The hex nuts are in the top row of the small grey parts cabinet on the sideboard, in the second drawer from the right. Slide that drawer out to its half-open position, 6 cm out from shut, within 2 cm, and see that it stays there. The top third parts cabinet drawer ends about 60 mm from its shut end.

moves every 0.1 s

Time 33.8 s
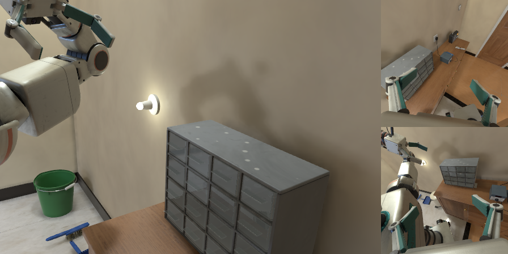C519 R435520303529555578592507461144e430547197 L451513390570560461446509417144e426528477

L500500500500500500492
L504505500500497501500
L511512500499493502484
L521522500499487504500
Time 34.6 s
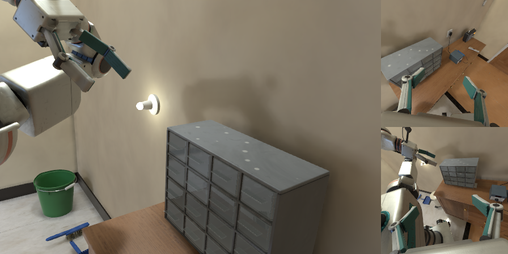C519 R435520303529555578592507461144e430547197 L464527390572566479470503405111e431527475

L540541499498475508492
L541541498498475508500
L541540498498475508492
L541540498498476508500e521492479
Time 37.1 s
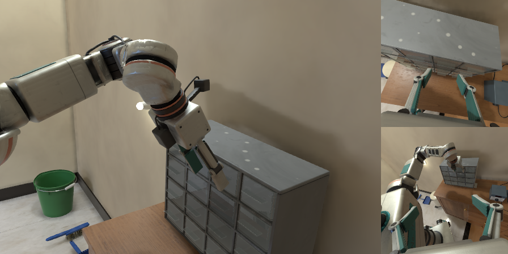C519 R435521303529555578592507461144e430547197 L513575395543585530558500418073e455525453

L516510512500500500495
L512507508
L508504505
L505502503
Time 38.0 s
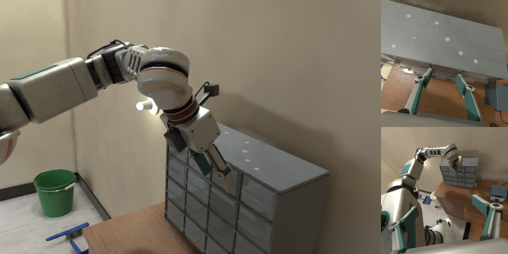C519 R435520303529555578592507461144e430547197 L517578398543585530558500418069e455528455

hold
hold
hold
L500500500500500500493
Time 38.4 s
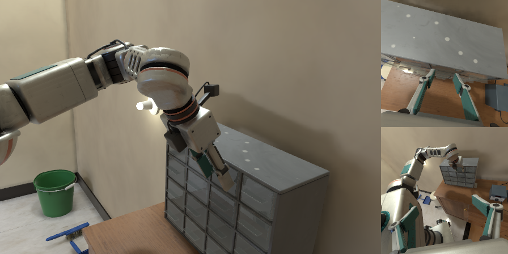C519 R435521303529555578592507461144e430547197 L518578398543585530558500418055e455528455

L500500500500500500504
hold
hold
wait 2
L494500497
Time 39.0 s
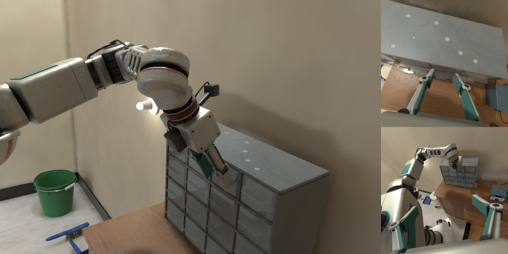C519 R435520303529555578592507461144e430547197 L518578398543585530558500418055e455528455

L488500493
L481500488
L476500484
L475500483
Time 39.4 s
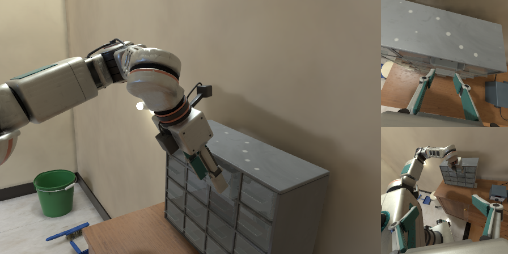C519 R435521303529555578592507461144e430547197 L513578394543585530557500418055e455527454

L476500484
L481500487
L485500491
L491500494
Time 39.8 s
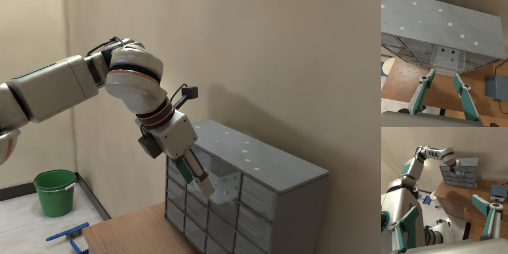C519 R435521303529555578592507461144e430547197 L506578390543585530558500418055e456525451

hold
hold
hold
hold
L500500500500500500515
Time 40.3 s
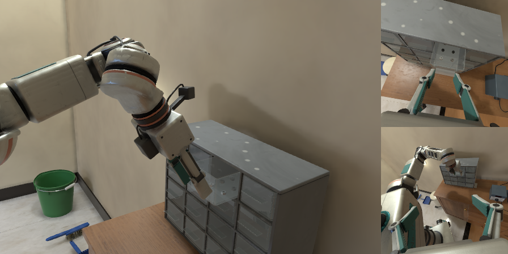C519 R435520303529555578592507461144e430547197 L505578389543585530558500418055e456525451

hold
hold
hold
L496496497500500500508
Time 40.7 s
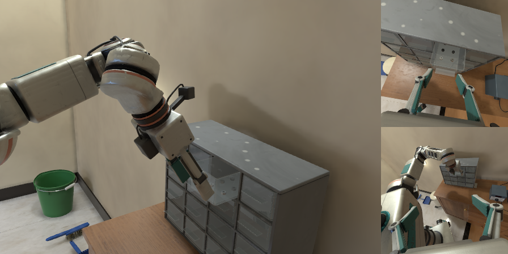C519 R435520303529555578592507461144e430547197 L505578389543585530558500418070e456525451

L488488492
L478475485
L471462480
L470455479
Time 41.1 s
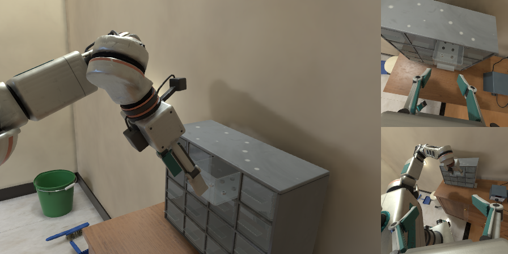C519 R435520303529555578592507461144e430547197 L500571385543585530557500418078e456520448

L474457482
L481467487e491472487
L489480493
hold
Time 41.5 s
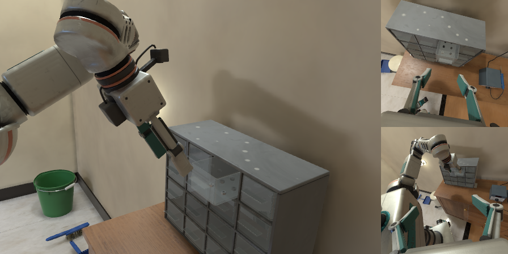C519 R435521303529555578592507461144e430547197 L493560380543585530557500418078e453511444

hold
hold
hold
hold
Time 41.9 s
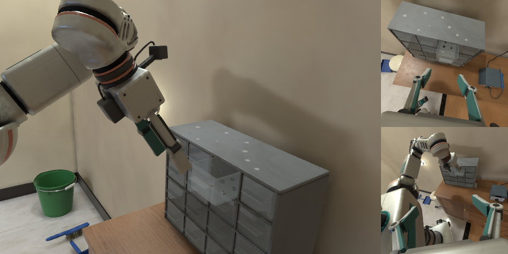C519 R435521303529555578592507461144e430547197 L492559380543585530558500418078e453510444

hold
hold
hold
hold
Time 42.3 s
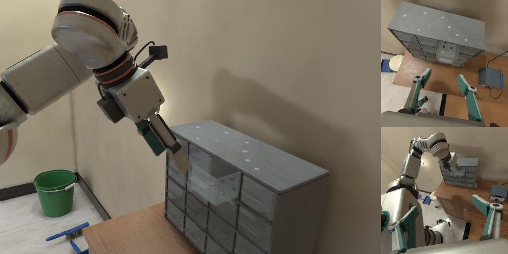C519 R435520303529555578592507461144e430547197 L492559380543585530557500418078e453510444

done
